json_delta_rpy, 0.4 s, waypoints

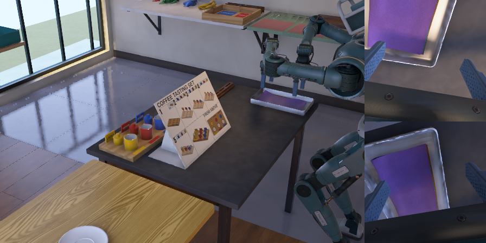R 307 -6 122, 0 3 -100, 0 100 3, 110. L 480 -14 124, 0 5 -100, 1 100 5, 110. Base. Camera -245 2008 1007, 47 -75 -47, -85 -53 0

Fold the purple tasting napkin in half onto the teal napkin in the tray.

{"right": {"position": {"x": -6.5, "y": 50.2, "z": 20.0}, "rotation": {"roll": -1.7, "pitch": -0.1, "yaw": -0.2}}, "left": {"position": {"x": -6.2, "y": 49.6, "z": 20.2}, "rotation": {"roll": -1.3, "pitch": 0.2, "yaw": 0.2}}, "base": {"forward": 0.0, "left": 0.1, "turn_left": 0.0}}
